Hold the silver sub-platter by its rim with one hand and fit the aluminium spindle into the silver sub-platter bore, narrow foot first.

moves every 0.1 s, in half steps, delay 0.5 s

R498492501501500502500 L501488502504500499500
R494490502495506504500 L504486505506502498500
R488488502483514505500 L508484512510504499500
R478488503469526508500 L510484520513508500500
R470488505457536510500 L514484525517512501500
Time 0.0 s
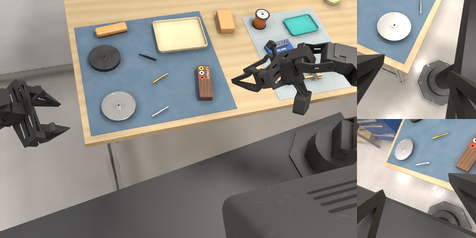C559 R548680386431570521558535574066 L445694360551580532542510410066

R463490508445550511500 L515488529520518502500
R456494512434562511500 L517490532522522503500
R448500515421574510500 L518494536525524505500
R442504516413586511500 L519498540525526507500
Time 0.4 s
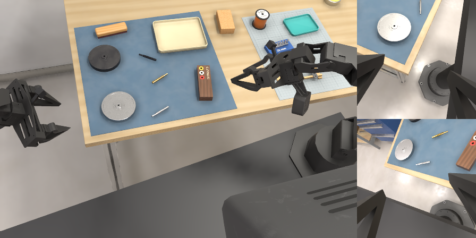C559 R547680386432570520562541568066 L446694361552579533540512409066

R438510518406594509500 L522500541528526508500
R438512516406598507500 L522502541528528510500
R440516515406600507500 L522504541528528510500
R440518517407602504500 L520506542528528510500
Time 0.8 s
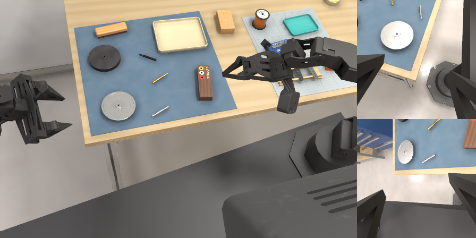C559 R542680387434573516574560528066 L447694364553577535529521407066

R442522516409604504500 L519508540528528510500
R446524515410604501500 L517508541528526510500
R448526515411606499500 L518510538526526510500
R448526515413606496486 L518510538526526510460
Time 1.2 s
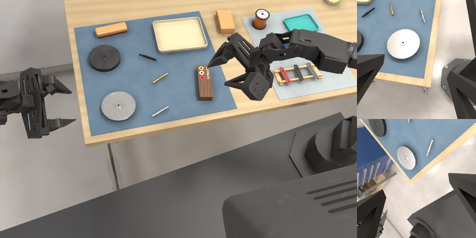C559 R533684389439579511568559456066 L450696370554576536513535407066

R447528513413608496500 L518512538527526512460
R449530512414608494500 L518514538527526512460
R451532511415610491500 L518516538527526512486
R452532513419610488500 L516518537527526512500
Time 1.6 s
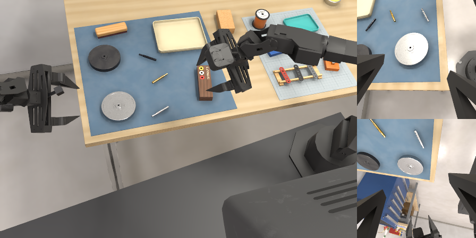C559 R525689391444583504526522406066 L452699375555574538496548412066

R452532513420612486500 L515518535527526512500
R452532513422612485500 L515520533527526512500
R452534513421612483500 L514520531525524513500
R452536513422612481500 L514522531526524515500
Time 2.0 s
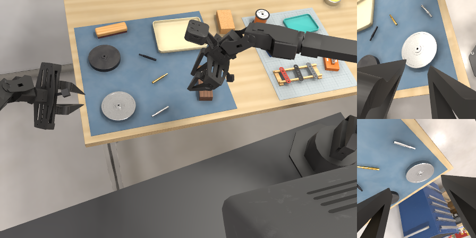C559 R519695392448585496466475409052 L454704379555574539480557421018

R454536515424612478500 L514522529526524515500
R456536514425612476500 L513522527526524515500
R460536513427610475500 L511524522524524515500
R463536510431606474500 L509528516519524515500
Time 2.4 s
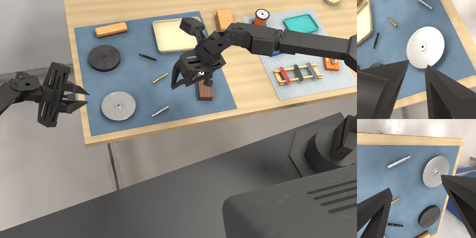C559 R512702393452587489420452464052 L456709383555573540464564433018

R469536508440592475500 L506530513517520514500
R473532507453572477500 L506526511514516510500
R478530505468546485500 L506520513
R481526506482526491500 L506516513505506503500
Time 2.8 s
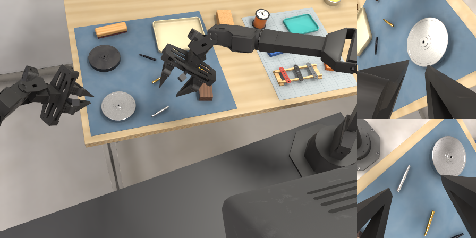C559 R506710395456588481414465537052 L457714386554573541449568447018

R485524505492512494500 L506512511501502502500
R485520505495504497500 L503508510
R487514504497502499500 L503502510500500500500
R489508504 L503502510
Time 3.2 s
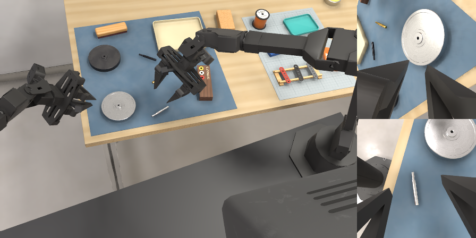C559 R503717395459588474437493577052 L457719388553574541440567457018

R491504505500500500500 L503500510
R491500505 L503498510502500499500
R491496505501500502500
hold
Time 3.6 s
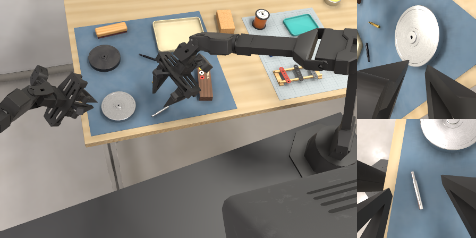C559 R502723396462588472440499580052 L458723388553575540438566457018

L503488510
hold
R493486504501500504497
R496494501501500502496 L506496506503498501500
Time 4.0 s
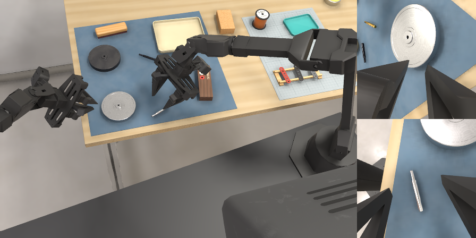C559 R502725396463589472440501580052 L458725388552576539438565456018

R501504497499500503497 L512510505
R505514494 L516522503501498504500
R508524493498500501497 L520534504501500504500
R509528495500500500500 L523538505500500506500
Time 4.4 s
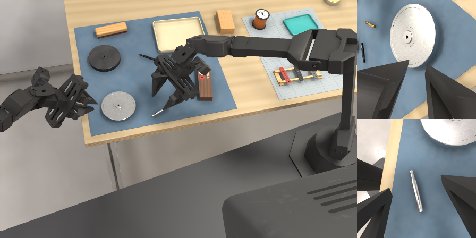C559 R502725396463589472440501580051 L458725388552576539438565456018

R510528497500500500497 L525538507502500506500
R508528498503500501500 L525532511502500506500
R506528498503500501497 L521522512
R504524499 L514520510503500503500
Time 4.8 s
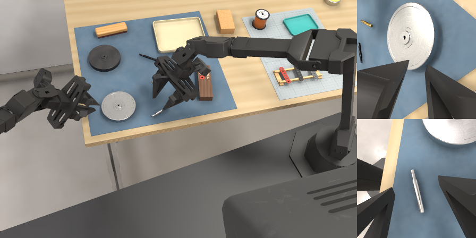C559 R502727395463588471440501580043 L459728388551577539437564455018

R501518497501500502497 L505524503503500501500
R499510496 L503522501
R497504497501500502497 L501524497
L498524494496500501500
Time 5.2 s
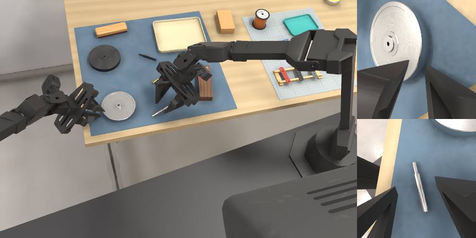C559 R504732395464589472440501580037 L462735388548579538435561455018

L498522492495500504497
hold
L498522492
hold
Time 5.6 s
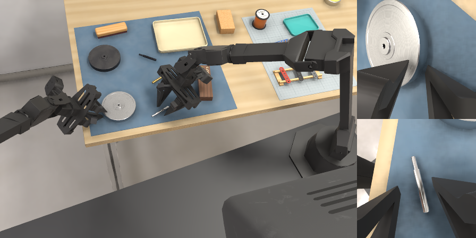C559 R504735395464589472440501580031 L463736389548578540435562456019

R499496498501500502497
hold
hold
hold
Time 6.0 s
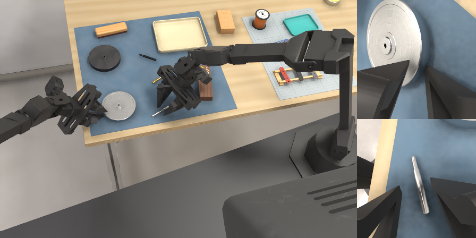C559 R504735395464589472440501580031 L463736389548578540436562455018

R497494499
hold
hold
hold
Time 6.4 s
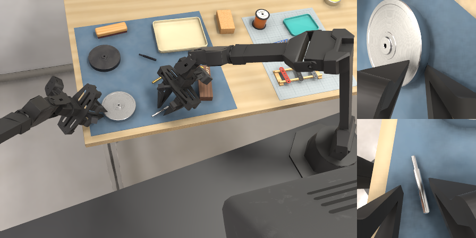C559 R504735395464589472440501580028 L463736389548578540436562455018

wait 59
R496490499501500502500
hold
hold
hold
hold
hold
hold
hold
hold
hold
hold
hold
hold
hold
hold
hold
hold
hold
hold
hold
hold
hold
hold
hold
hold
hold
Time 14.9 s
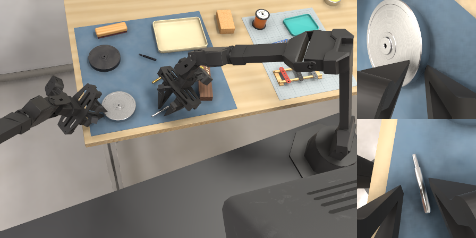C559 R505736394464589472440501580028 L463736389548578540436562455017

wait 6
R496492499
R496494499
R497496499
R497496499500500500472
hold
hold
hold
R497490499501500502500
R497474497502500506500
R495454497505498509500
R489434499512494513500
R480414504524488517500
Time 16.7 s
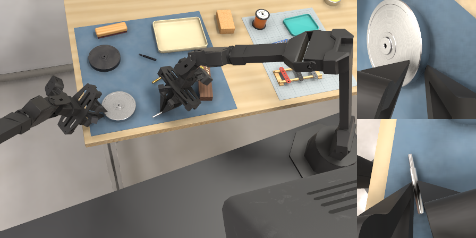C559 R505736395464589472440501580006 L463736389548578540436562455017

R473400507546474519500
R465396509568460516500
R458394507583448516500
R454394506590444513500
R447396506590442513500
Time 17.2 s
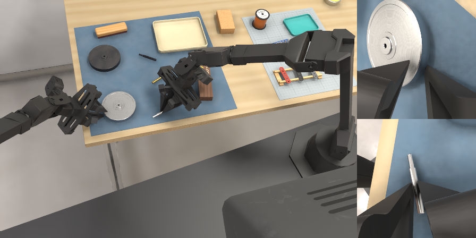C559 R505734394464590474438498579006 L463736389548578540436562455017

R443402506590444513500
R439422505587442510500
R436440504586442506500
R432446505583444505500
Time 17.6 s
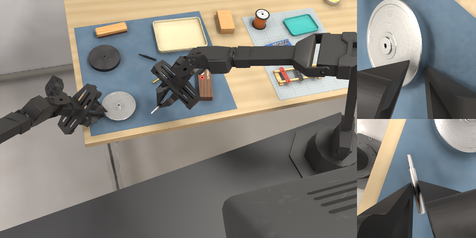C559 R501726395465594499422472556006 L463736389548578540436562455017

R430454504582444501500
R429458502580444500500
R428458498580444500500
R425458496578444500500
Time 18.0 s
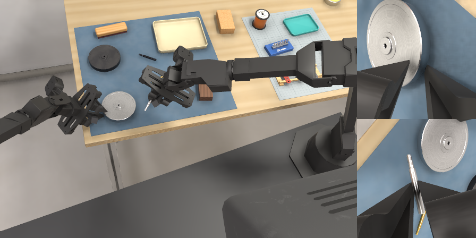C559 R494719396460587529411455512006 L463736389548578540436562455017

R427462494575446499500
R431474495570448496500
R440488496563452494500
R455506498550460492500
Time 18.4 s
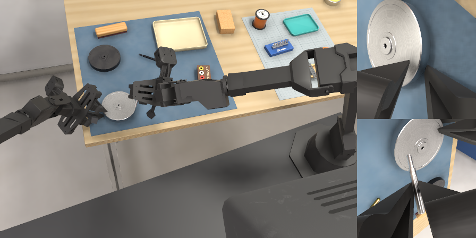C559 R487715397451573548413460472006 L463736389548578540436562455017

R472518498537470490500
R485520499522482491500
R490516501
R492508502
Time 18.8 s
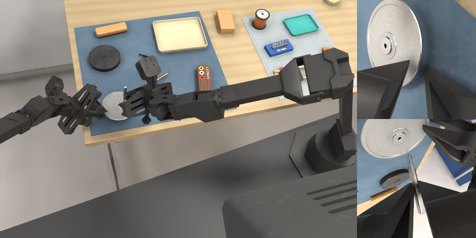C559 R476713397436552557427483434006 L463736389548578540436562455017

R495502504
R495494504503498501500
hold
hold
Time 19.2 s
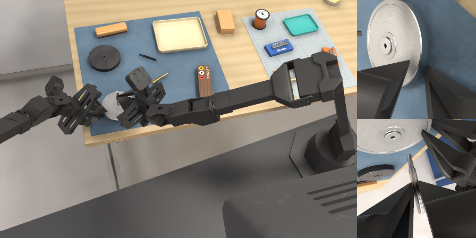C559 R473716397432546557435498424006 L463736389548578540436562455017

hold
hold
hold
hold
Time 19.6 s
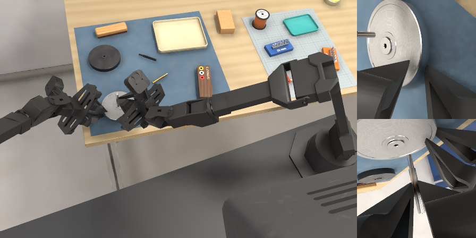C559 R472718397432547557436500423006 L463736389548578540436562455017

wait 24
R493488511500500500508
R492488521501502497500
R490488526501502497500
R490486528501502497500
R494492521
R498498513500500500500
R498498507
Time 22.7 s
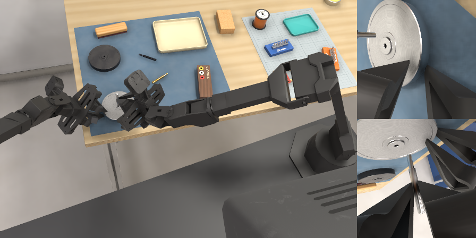C559 R472719397432547557436501423006 L463736389548578540436562455017

R499496503
hold
hold
hold
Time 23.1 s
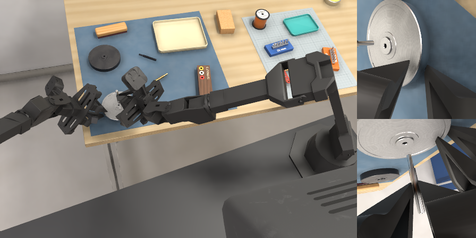C559 R472720401435549558435503424007 L463736389548578540436562455017

hold
hold
hold
R501494502
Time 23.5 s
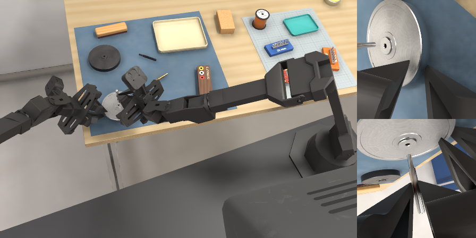C559 R472720401435549557435503424007 L463736389548578540436562455017

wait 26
R499494503
R499498503
R499500503
R498502501
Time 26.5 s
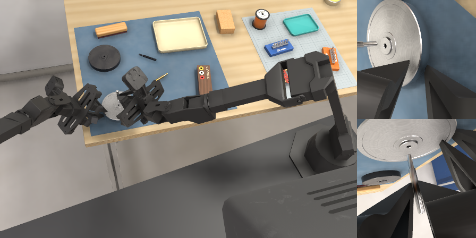C559 R472721401435549557435503424007 L463736389548578540436562455017

R498500501503500501500
hold
hold
R498492501
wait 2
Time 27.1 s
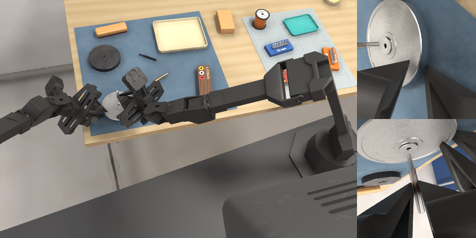C559 R472722401434549557435503424007 L463736389548578540436562455017

hold
hold
hold
hold
hold
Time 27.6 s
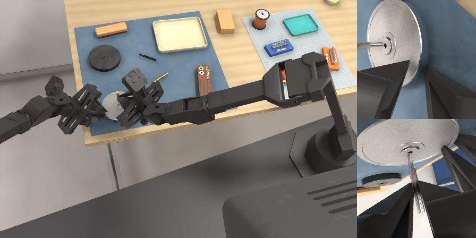C559 R472722401435549557435503424007 L463736389548578540436562455017

hold
hold
hold
hold
R498488501
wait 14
R496462501500500506500
R496438501501500510500
R495424504
R495412504502502512500
R495412504502502514500
R497424503505502515500
R496452501
R496478499506500511500
